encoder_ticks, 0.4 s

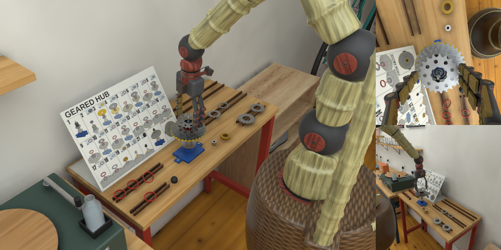R joints 16 -5 38 104 -1 38 -78, 480 -130 169, 6 -3 -100, -89 44 -7, 86. Torso joints 209. Base. Camera 55 821 919, 33 -73 -60, -91 -41 -1
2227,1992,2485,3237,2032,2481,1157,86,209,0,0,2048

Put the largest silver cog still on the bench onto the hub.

2228,1994,2486,3236,2032,2478,1155,74,209,0,0,2048
